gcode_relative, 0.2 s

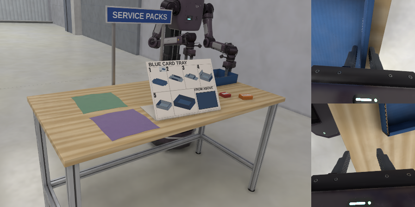R 361 -203 116, 0 0 -100, 99 -17 0, 60. L 528 94 34, -1 0 -100, 0 100 0, 25. Base. Camera 1780 -1538 533, -75 55 -37, 57 82 7

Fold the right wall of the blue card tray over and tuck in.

T2 G91 G1 X0.0 Y0.0 Z0.0 A0.0 B0.0 C0.0 S28.2
